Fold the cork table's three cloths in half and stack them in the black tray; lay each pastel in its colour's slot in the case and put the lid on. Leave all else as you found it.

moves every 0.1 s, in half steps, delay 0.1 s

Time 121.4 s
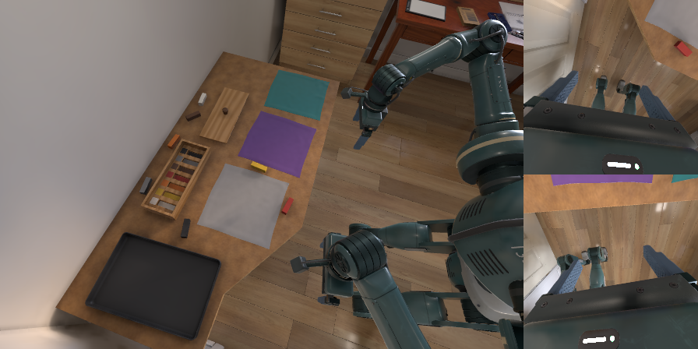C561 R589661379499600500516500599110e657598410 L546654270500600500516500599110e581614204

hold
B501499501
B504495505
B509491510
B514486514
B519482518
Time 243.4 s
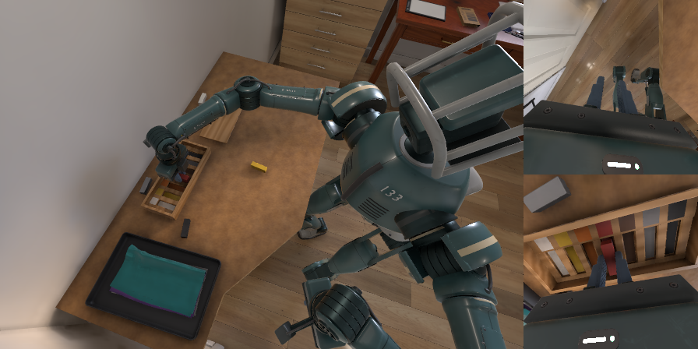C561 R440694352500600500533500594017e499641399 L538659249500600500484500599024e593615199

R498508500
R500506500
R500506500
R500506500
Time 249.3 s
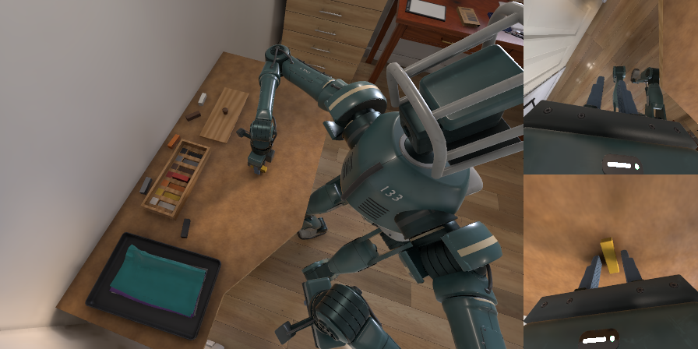C561 R509699365500600500542500591036e523641439 L538659249500600500484500599024e593615199

hold
R500500500500500500497
hold
R500500500500500500497
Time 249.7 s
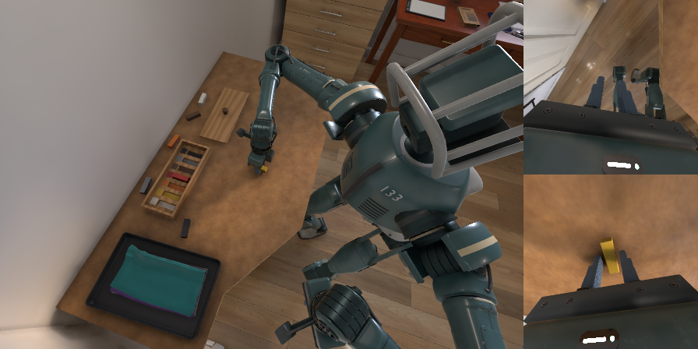C561 R509699365500600500542500591031e523641439 L538659249500600500484500599024e593615199

hold
R500500500500500500497
hold
R500500500500500500497
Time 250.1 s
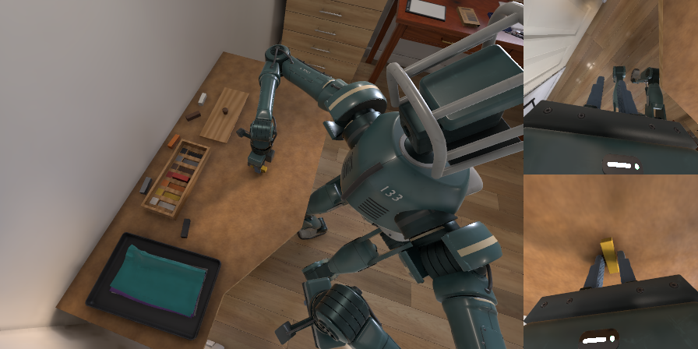C561 R509699365500600500542500591025e523641439 L538659249500600500484500599024e593615199

hold
R500500500500500500497
hold
R500500500500500500497
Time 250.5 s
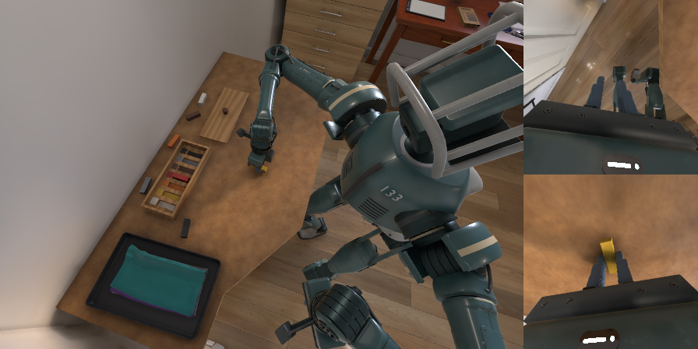C561 R509699365500600500542500591018e523641439 L538659249500600500484500599024e593615199

hold
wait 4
R500486500
R500470500
R498462500
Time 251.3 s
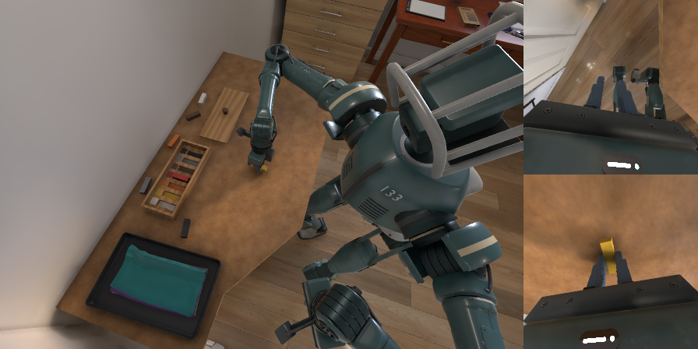C561 R509696365500600500542500591018e523640439 L538659249500600500484500599024e593615199

R496460499500498500500
R482464492
R466470486500498500500
R448476480500496500500
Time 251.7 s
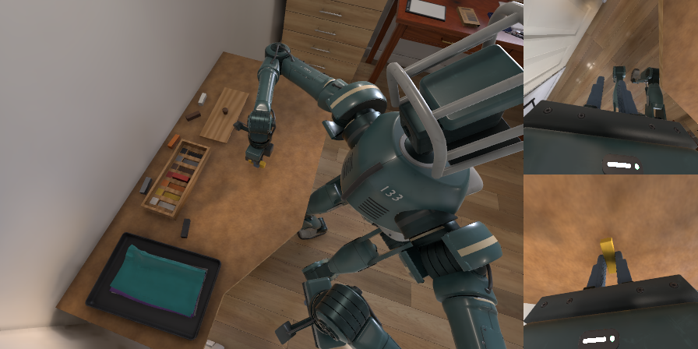C561 R505688364500600500540500591018e521638437 L538659249500600500484500599024e593615199

R434480473
R424484467502498500500
R418486466502496500500
R418490468
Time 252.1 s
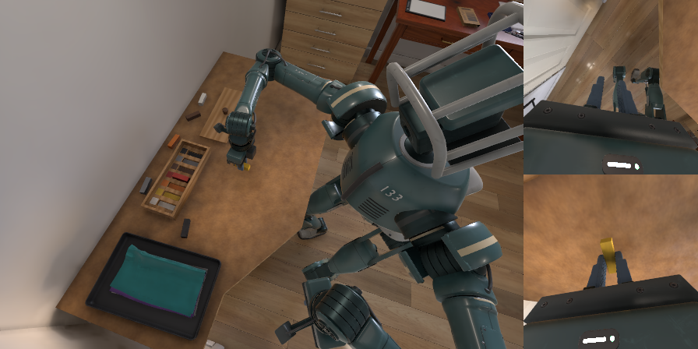C561 R489684357501600500538499593018e512639428 L538659249500600500484500599024e593615199

R422494467500498502500e466492453
R426498466
R428498466499498502500
R428500464
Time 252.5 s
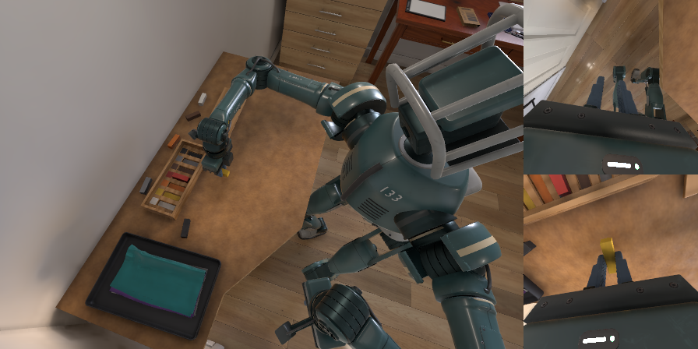C561 R473683350501600500537499593018e505638417 L538659249500600500484500599024e593616199

R425500461500498502500
R426500458500496502500
R426500458
R427500460
